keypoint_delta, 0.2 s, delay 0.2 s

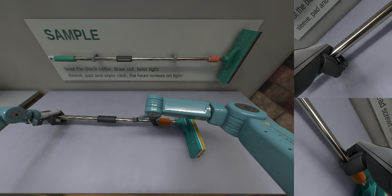R 47 480 312, 19 95 -24, -2 25 97, 0, tips 17 52 116, 21 56 122, 6 53 121. L -502 504 335, 9 99 -7, -6 -6 -100, 0, tips 14 -53 116, 21 -53 122, 3 -52 119. Base. Head 0 41. Camera 532, 0 66 75, 100 0 0

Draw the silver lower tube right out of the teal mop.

R504497501499500500500500500t506532476i498469483m499488495 L501499499500500495500501504t509468476i497530483m502511496
